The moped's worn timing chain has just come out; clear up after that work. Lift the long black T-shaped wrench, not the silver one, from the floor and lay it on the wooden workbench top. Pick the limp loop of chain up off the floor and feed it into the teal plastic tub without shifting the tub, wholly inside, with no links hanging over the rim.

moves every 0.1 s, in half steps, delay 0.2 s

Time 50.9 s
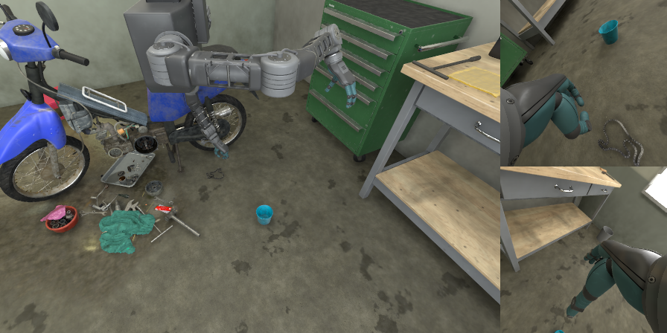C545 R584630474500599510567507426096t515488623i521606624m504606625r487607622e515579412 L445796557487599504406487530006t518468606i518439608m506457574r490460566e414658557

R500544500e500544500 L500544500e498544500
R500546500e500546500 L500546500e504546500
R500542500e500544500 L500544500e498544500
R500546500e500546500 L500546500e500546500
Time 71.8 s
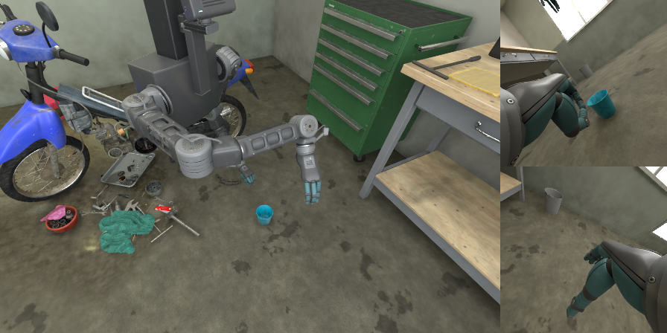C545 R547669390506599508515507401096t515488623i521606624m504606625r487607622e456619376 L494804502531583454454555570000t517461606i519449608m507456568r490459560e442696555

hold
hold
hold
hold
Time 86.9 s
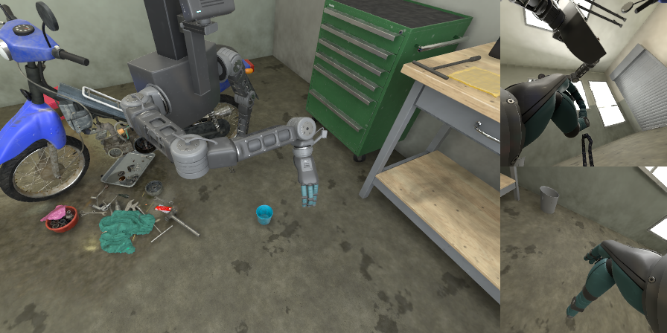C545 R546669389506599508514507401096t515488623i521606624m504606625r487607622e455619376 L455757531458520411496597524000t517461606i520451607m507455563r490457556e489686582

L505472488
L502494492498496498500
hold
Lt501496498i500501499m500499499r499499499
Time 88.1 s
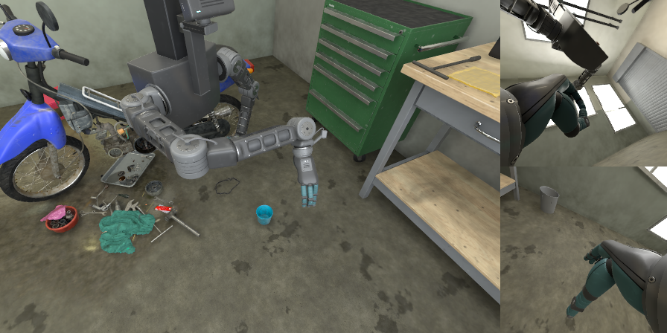C545 R546670389506600508514507401096t515488623i521606624m504606625r487607622e455619376 L456750529466519408501598520000t517461607i519450607m507456567r490458560e492680588

hold
hold
hold
B498497500
B492487500
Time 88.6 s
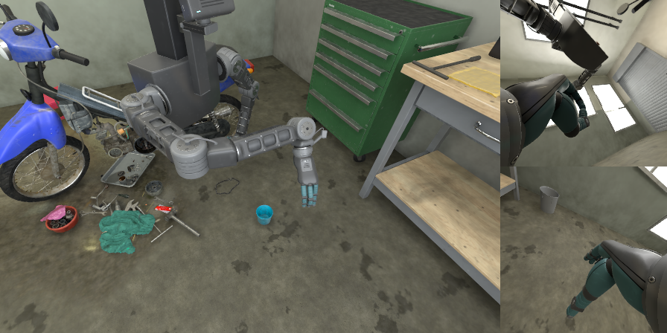C545 R546670389506600508514507401096t515488623i521606624m504606625r487607622e455619376 L456750529466519408501598520000t517461607i519450607m507456568r490458560e492680588

B484473500
B476459500
B472451499
B471449499
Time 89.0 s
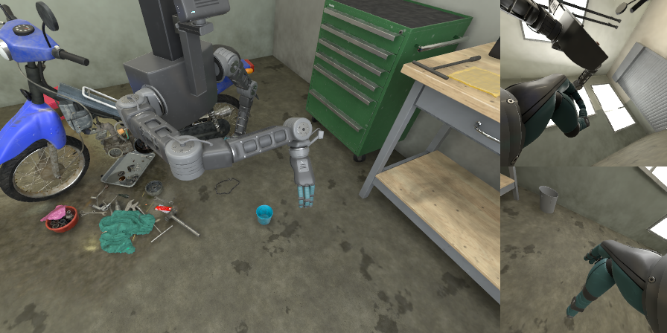C545 R539669385506599508514507401096t515488623i521606624m504606625r487607622e445619372 L449749526466519408501598520000t517461607i519450607m507456568r490458560e483680584

B473453500
B478462500
B486476500
hold
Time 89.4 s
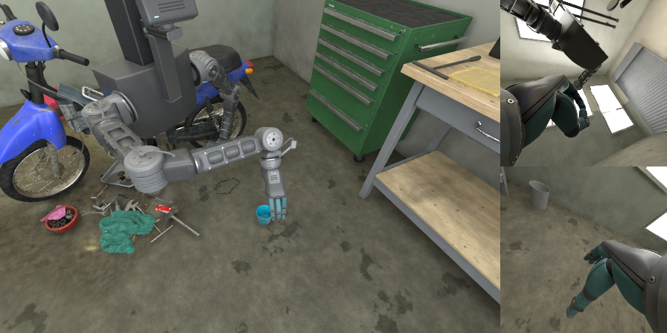C545 R516670374506600508514507401096t515488623i521606624m504606625r487607622e425619362 L426750514465519408501598520000t517461607i519450607m507456568r490458560e463680574

hold
hold
hold
hold
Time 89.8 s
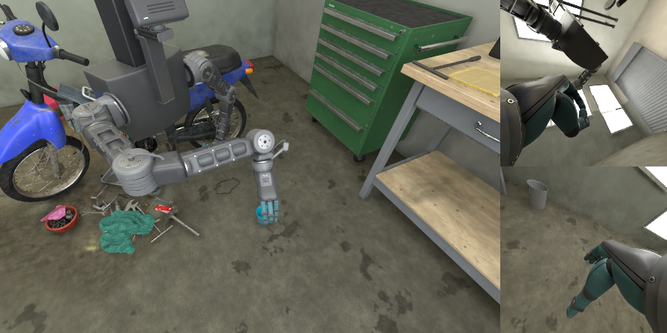C545 R515669374506599508514507401096t515488623i521606624m504606625r487607622e423619361 L426750514466519408501598520000t517461607i519450607m507456568r490458560e461680573

hold
hold
hold
Li501500500
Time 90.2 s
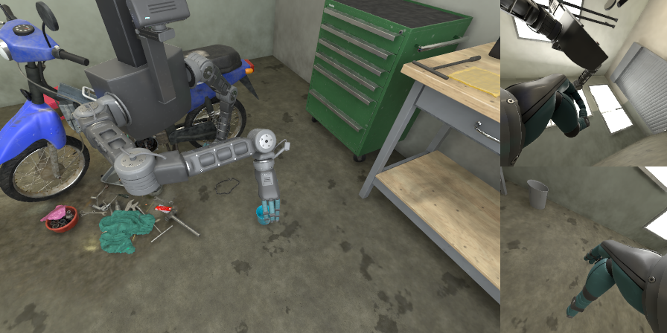C545 R514670374506600508514507401096t515488623i521606624m504606625r487607622e423619361 L424750514465519408501598520000t517461607i519450607m507456568r490458560e461680573

hold
hold
L500512500506500498500t500500499i499499500m500500501r500501501
L506528500514498497500t500503500i498494501m500500504r500501504
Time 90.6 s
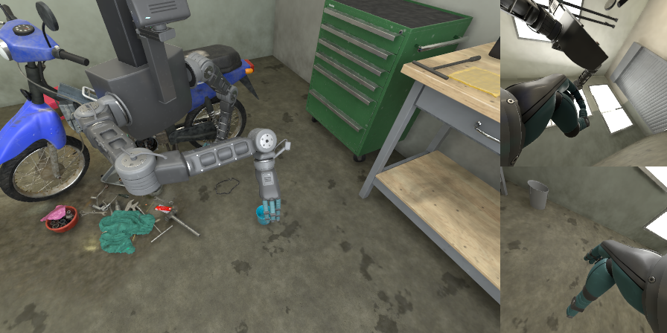C545 R515670374506599508514507401096t515488623i521606624m504606625r487607622e423619361 L425750514465519408501598520000t517461606i520449607m507456568r490458560e461680573

L512544501524496493500t500507500i498490501m500500505r500501505
L514556501532496494500i498490500m499500505r500501505
L514564501536496492500i499494500m499500502
L514568501536494492500m500500501r500500501
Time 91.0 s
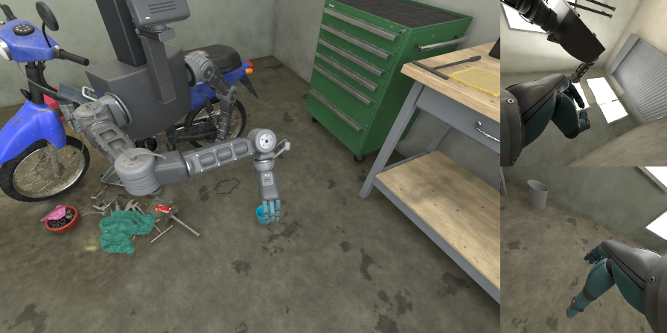C545 R515669374506599508514507401096t515488623i521606624m504606625r487607622e423619361 L427758514468533411504594534004t517467606i518440608m506456573r490460565e461680573

L514568501537494490500
L514568499539494490500
L516568499539496490500
L514568499538496492500
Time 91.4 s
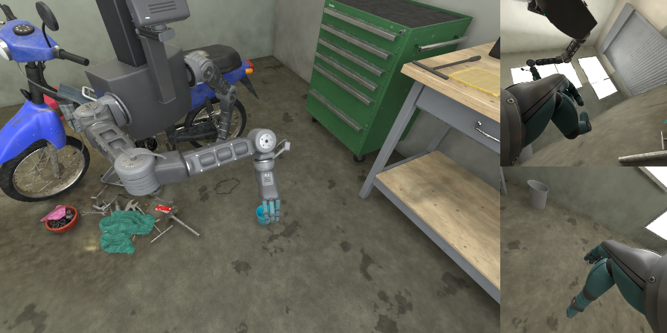C545 R515670374506600508514507401096t515488623i521606624m504606625r487607622e423619361 L430773515474557422508582557006t517468606i518438608m506456574r490460566e460680574

L514570499538496492500
L514570497539494490500
L514570497539494490500
L514570497539494490500
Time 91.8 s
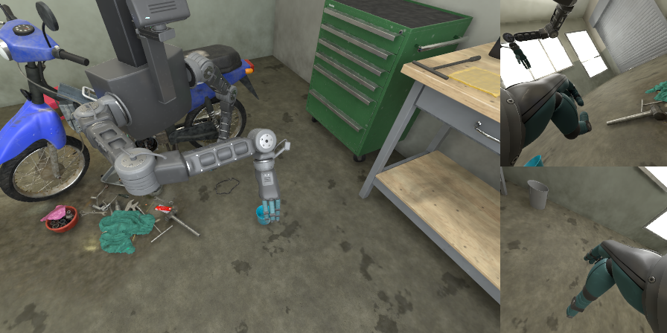C545 R515670374506600508514507401096t515488623i521606624m504606625r487607622e423619361 L433787515480576439510564576007t517468606i518438608m506456574r490460566e460680573

L514570497537496490500
L514570497537496490500
L512572497538496492500
L510574494538494492500e493522474
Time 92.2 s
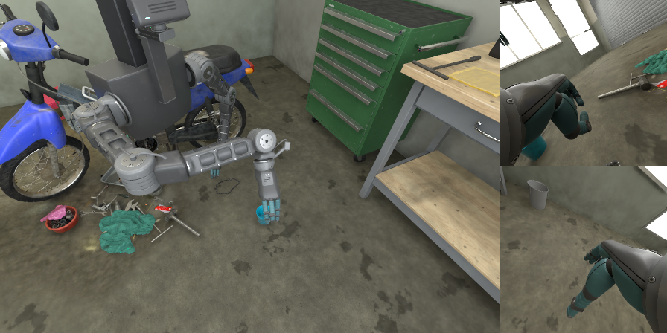C545 R515670374506600508514507401096t515488623i521606624m504606625r487607622e423619361 L436802515488591460511542590007t517468606i518438608m506456574r490460566e459683571

L512578497539494490500
L510578494539496490500
L510576494536496492500
L506574494534496492500
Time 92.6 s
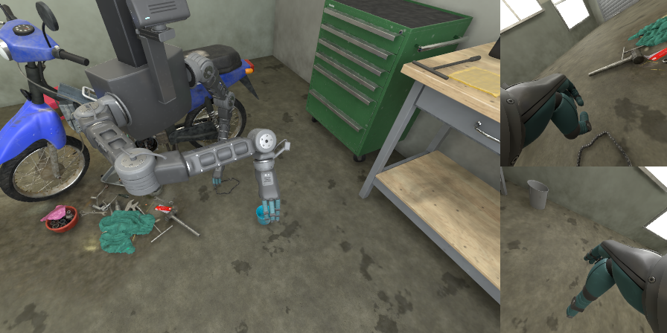C545 R515670374506600508514507401096t515488623i521606624m504606625r487607622e423619361 L439818516494599484509516598007t517468606i518438608m506456574r490460566e456688564

L506564496530496491500
L504550496524496493500
L504532498516498497500
hold
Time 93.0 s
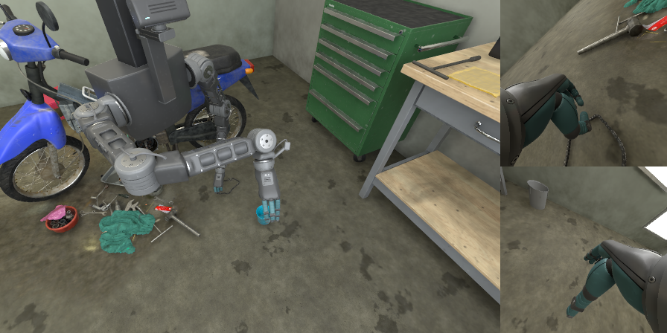C545 R515669374506600508514507401096t515488623i521606624m504606625r487607622e423619361 L440831516500600505507495600007t517468606i518438608m506456574r490460566e451694555

hold
hold
hold
L502516502506500498500
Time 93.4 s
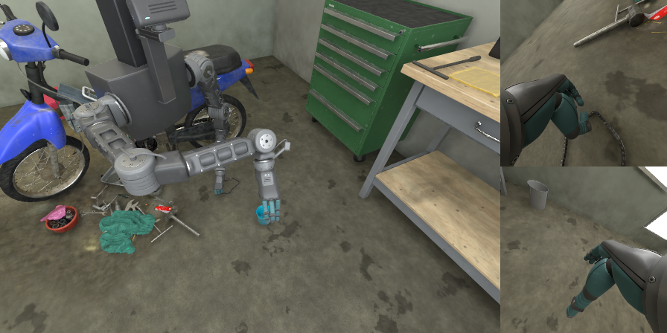C545 R515669374506599508514507401096t515488623i521606624m504606625r487607622e423619361 L441833516500600508507492599007t517468606i518438608m506456574r490460566e450695552

L506530502510498498500
L504536500508498498500
L502530498
L500518498
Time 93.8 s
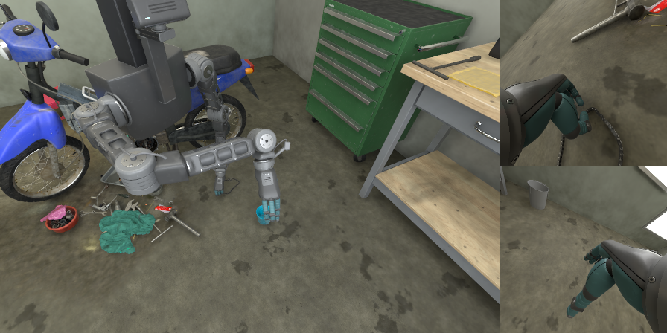C545 R515670374506600508514507401096t515488623i521606624m504606625r487607622e423619361 L441837516501599513506487599007t517468606i518438608m506456574r490460566e448698545

hold
hold
L502500504
hold
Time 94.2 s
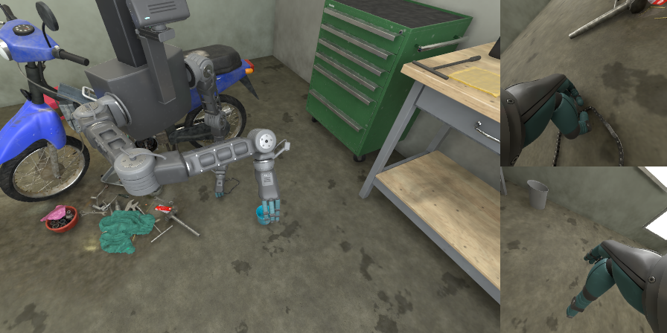C545 R515670374506600508514507401096t515488623i521606624m504606625r487607622e423619361 L441840516501599513506487599007t517468606i518438608m506456574r490460566e447700539

L500502500500502500500
hold
L500504500502502500500
L500504502
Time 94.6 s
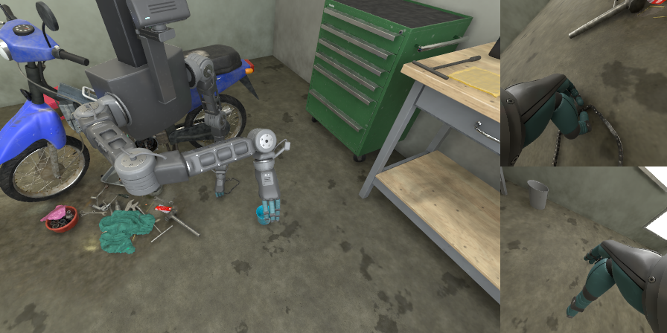C545 R515670374506600508514507401096t515488623i521606624m504606625r487607622e423619361 L442840516501599513507487599007t517468606i518438608m506456574r490460566e446700539

L502506502
L500506502
L500506498502500500500
L500498500500500500500
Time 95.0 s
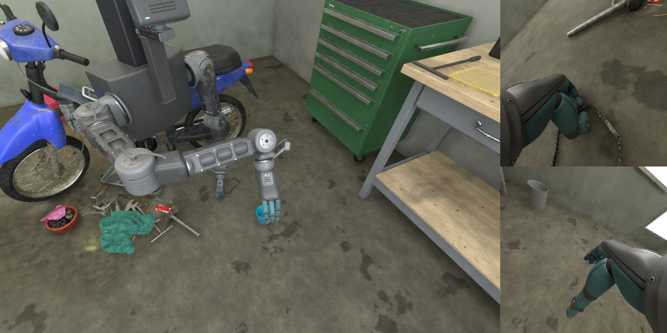C545 R515670374506599508514507401096t515488623i521606624m504606625r487607622e423619361 L442841517501599514507486599006t517468606i518438607m506456574r490460566e445701535

hold
Li499498502
hold
hold
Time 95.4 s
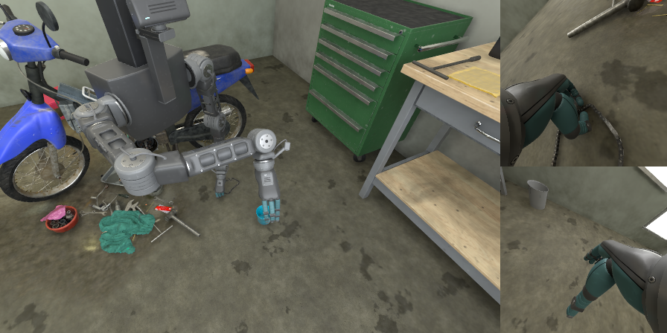C545 R515670374506599508514507401096t515488623i521606624m504606625r487607622e423619361 L442840517501599514507486599007t517468606i518438608m506456574r490460566e446700536

hold
L500502500
L500504504
hold
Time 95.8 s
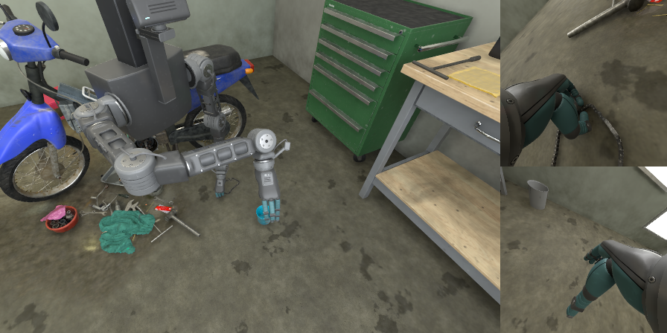C545 R515669374506599508514507401096t515488623i521606624m504606625r487607622e423619361 L442841517501599514507486599006t517468606i518438608m507456574r490460566e445701536

hold
Li500499501
hold
hold
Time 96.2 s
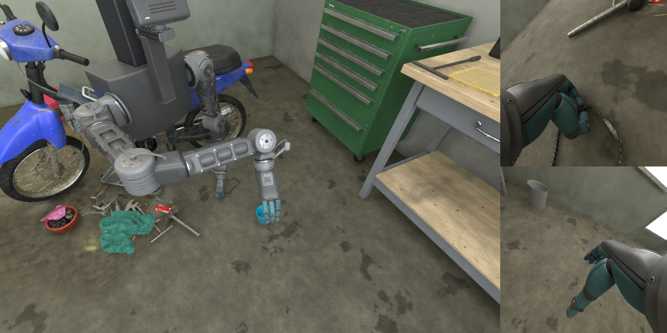C545 R515670374506600508514507401096t515488623i521606624m504606625r487607622e423619361 L442841517501599513507487599006t517468606i518438607m506456574r490460566e445701534

Lt500495500i500503501
hold
Li500503501
Li500503501
Li500503501
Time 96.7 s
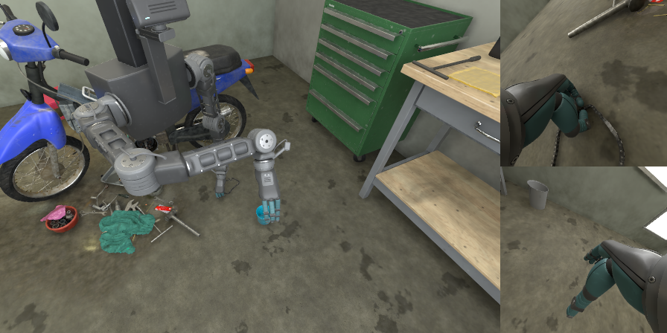C545 R515669374506600508514507401096t515488623i521606624m504606625r487607622e423619361 L442841516501599513507487599000t517464606i518441607m507456574r490460566e445701534

Lt500504500i500503501
Li500503501
Li500503501
Li500503500
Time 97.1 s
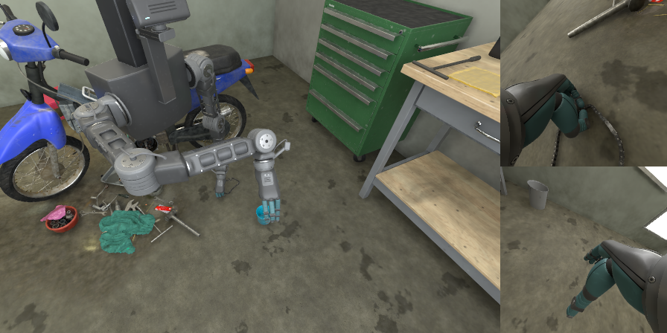C545 R515669374506600508514507401096t515488623i521606624m504606625r487607622e423619361 L442841516501599513507487599001t517466606i519444607m507456574r490460566e445701534

Li500503500
Lt501497499i500500499r500500499
Lt501495498i500501499m500500497r500500497
hold
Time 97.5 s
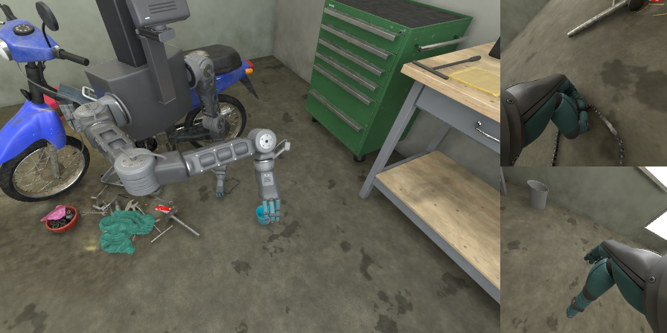C545 R515670374506600508514507401096t515488623i521606624m504606625r487607622e423619361 L442841517501599514507486599000t517467606i519446607m507456574r490460566e444701534

Li500502499m500500497r500500497
Li500503499m500500497r500500497
Lm500500497
Lm500500497r500500497
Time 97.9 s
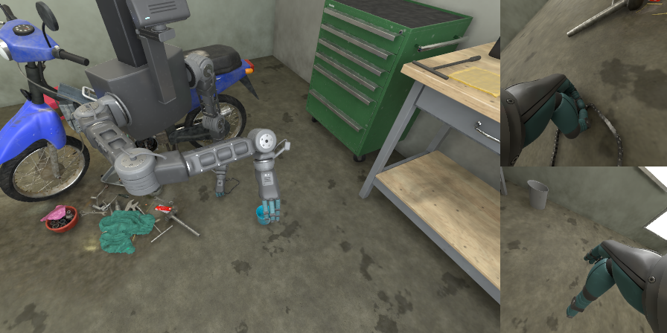C545 R515669374506599508514507401096t515488623i521606624m504606625r487607622e423619361 L442841517501599514507486599000t518464605i519446607m507456570r490460562e444701533

Lt500497500i501503499m500500497
Lm500500497r500499498
Lt500497499
L498498500
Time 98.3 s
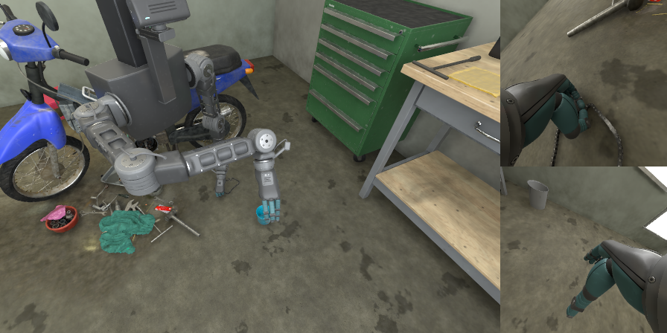C545 R515669374506599508514507401096t515488623i521606624m504606625r487607622e423619361 L442841517501599514507486599000t518464606i519447607m507456566r490459559e444701534

Lm500499499r500499499
L498496500
L500496500
Li500504498
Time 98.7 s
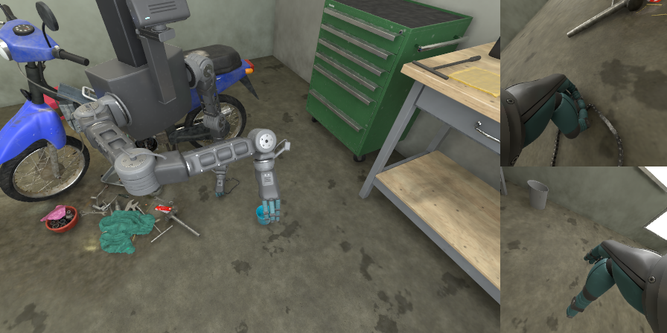C545 R515670374506599508514507401096t515488623i521606624m504606625r487607622e423619361 L441841517501599514507486599000t518464605i520447607m507455565r490458558e446701536

Lt500497499
hold
hold
Lt501496499
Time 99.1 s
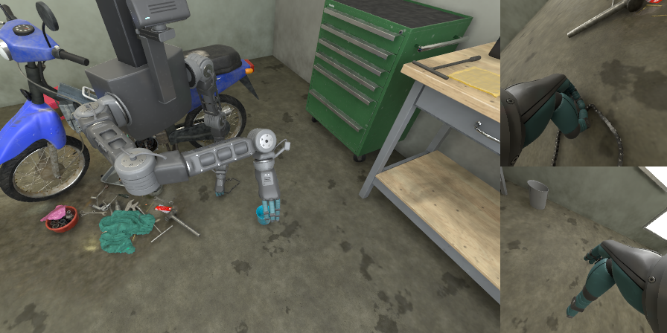C545 R515669374506599508514507401096t515488623i521606624m504606625r487607622e423619361 L442840517501599514507486599000t518464606i519448607m507455564r490458557e446700538

hold
B498498493
B496493482
B493487468
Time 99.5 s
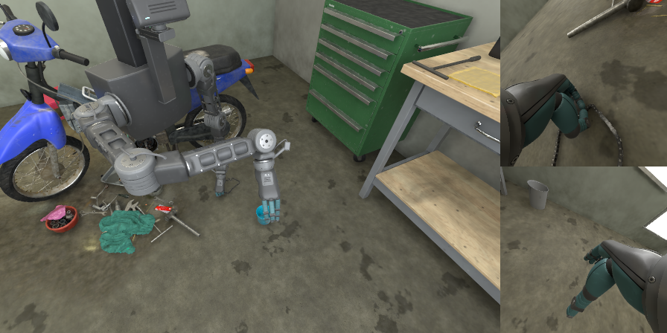C545 R514669374506599508514507401096t515488623i521606624m504606625r487607622e422619361 L442840517501599514507486599000t518464607i519448607m507455564r490458557e446700537

B490482455
B488477443
B487473433
B486469426
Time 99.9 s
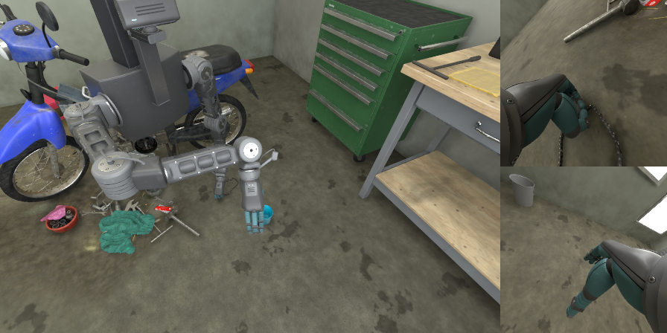C545 R495669357507599507502507400096t515488623i521606624m504606625r487607622e402619355 L439840508503599514519486597000t518464607i519448608m507455564r490458557e446700528

L500500500 B487465421
Lt500497498 B489463418
Lt500498499i501502499m500501501r500500501 B490462417
Lm500501502r500500502 B493463418
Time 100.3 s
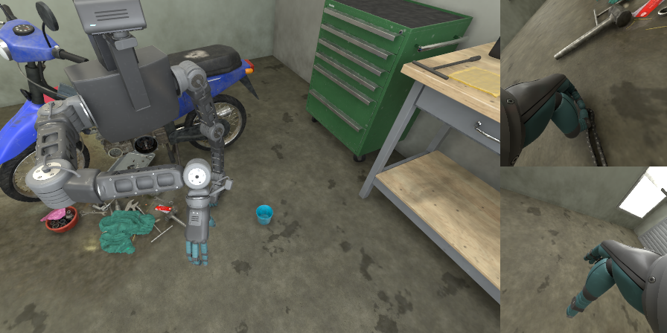C545 R454670331508599506481507402096t515488623i521606624m504606625r487607622e363619349 L433840491506599513539486591000t518464607i519448607m507455564r490458557e443700508

Li500502499m500501503 B496465423
B498468430
Lr500501501 B499472439
B500477449
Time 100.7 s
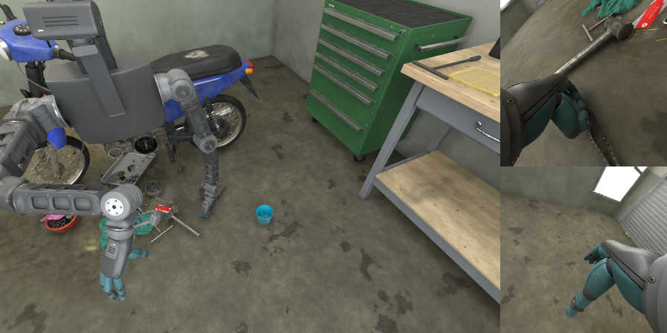C545 R409670311509599504460507409096t515488623i521606624m504606625r487607622e325619348 L422840471508599511558486580000t518465607i519448607m507456567r490458559e437700486

B501483461
Lt500496498 B501489474
Li500502499 B501495488
Lr500499499
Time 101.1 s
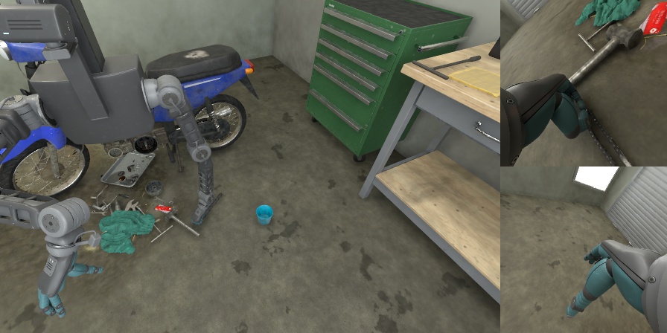C545 R384670303510599503450507414096t515488623i521606624m504606625r487607622e305619350 L415840460509599510567486573000t518465607i519448607m507456567r490459560e433700474

Lt500497499r500499500
hold
Li500502499r500500501
hold
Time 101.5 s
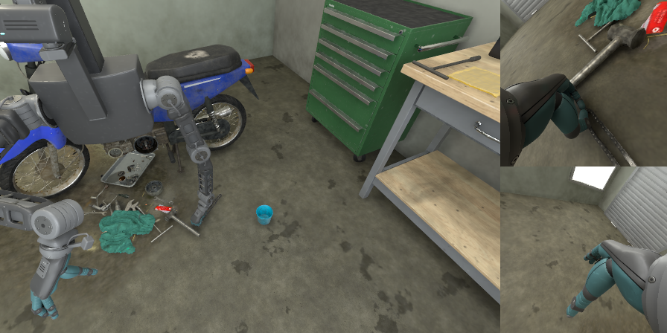C545 R384670302510599503449507414096t515488623i521606624m504606625r487607622e304619350 L416840460509599510567486573000t518464607i519448607m507456567r490458560e433700473

hold
hold
L500498500
L500496500498500502500
